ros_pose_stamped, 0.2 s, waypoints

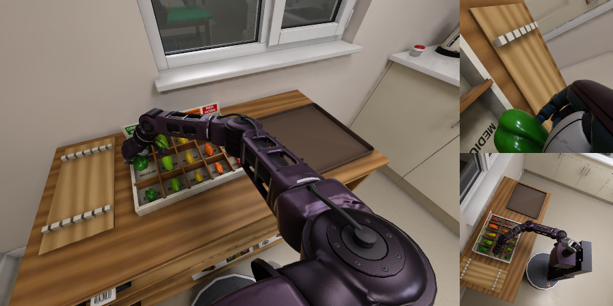R 625 -3 92, 32 -4 -95, 14 99 0, 25, tips 13 14 104, 12 66 105, 5 37 56, -9 35 49, -19 34 45. Base. Head -34 49. Camera 116 -46 583, 54 -37 -75, -56 -83 0
pose: {position: {x: 0.6250, y: -0.0034, z: 0.0918}, orientation: {x: 0.071, y: 0.984, z: -0.010, w: 0.162}}
gripper: {position: 0.0249}
thumb: {thumb_x: 0.0126, thumb_y: 0.0144, thumb_z: 0.1042}
index: {index_x: 0.0124, index_y: 0.0663, index_z: 0.1051}
middle: {middle_x: 0.0052, middle_y: 0.0375, middle_z: 0.0557}
ring: {ring_x: -0.0085, ring_y: 0.0348, ring_z: 0.0492}
little: {little_x: -0.0185, little_y: 0.0341, little_z: 0.0450}
base: {forward: 0.0000, left: 0.0000, turn_left: 0.000}
head: {pan: -0.600, tilt: 0.851}

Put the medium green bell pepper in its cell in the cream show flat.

pose: {position: {x: 0.6249, y: -0.0025, z: 0.0711}, orientation: {x: 0.079, y: 0.983, z: -0.013, w: 0.166}}
gripper: {position: 0.0098}
thumb: {thumb_x: 0.0128, thumb_y: 0.0203, thumb_z: 0.1034}
index: {index_x: 0.0128, index_y: 0.0609, index_z: 0.1045}
middle: {middle_x: 0.0052, middle_y: 0.0375, middle_z: 0.0558}
ring: {ring_x: -0.0086, ring_y: 0.0348, ring_z: 0.0492}
little: {little_x: -0.0183, little_y: 0.0341, little_z: 0.0451}
base: {forward: -0.0001, left: -0.0002, turn_left: 0.000}
